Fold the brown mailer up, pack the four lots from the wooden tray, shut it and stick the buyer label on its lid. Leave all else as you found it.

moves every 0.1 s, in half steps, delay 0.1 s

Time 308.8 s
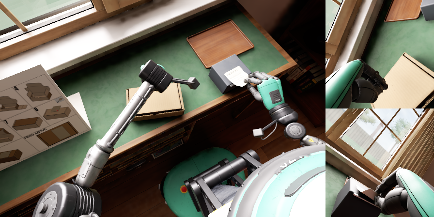C569 R568646334475564572479424561000t515542623i521552625m504555624r488550620l472552610e644607230 L483642327478597488494486401000t516449621i525453624m505453623r490457556l478458551e446597237

R503440495e489480462
R503446495e487484466
R502470496
hold
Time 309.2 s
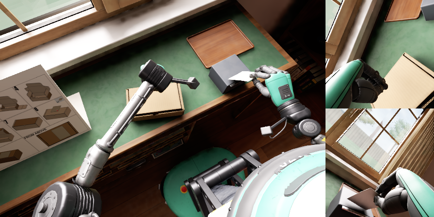C569 R569636333475565572479424561000t515542623i521552625m504554624r487550621l472552610e642603222 L483643327478597488494486401000t516449621i525453624m505453623r490457556l478458551e446597237

hold
hold
R466476494500508500500e472516495
R431456490503518500500t500508497m501496498e450538500
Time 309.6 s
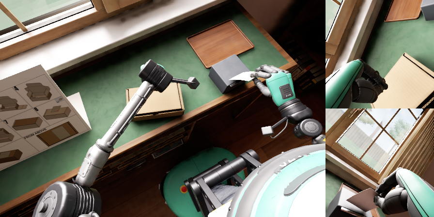C569 R569636333475564572479423561000t515542623i521552625m504554624r487550621l472552610e642603222 L483642327478597488494486401000t516449621i525453624m505453623r490457556l478458551e446597237

R403464500503522500500e435568531
R395492518506522500500e432586568
R392508530506520500500e424590593
R393508535507522499500e416578602
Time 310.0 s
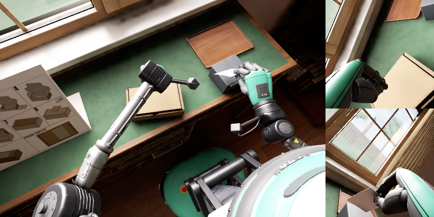C569 R550630334486562577489421561000t515542623i521552625m505554624r487550621l472552610e630615228 L483642327478597488494486401000t516449621i525453624m505453623r490457556l478458551e446597237

R394508532506522500500e408564605
R391506532507520502500e400550608
R391508532507520502500e395534609
R401508531506520500500e397518602
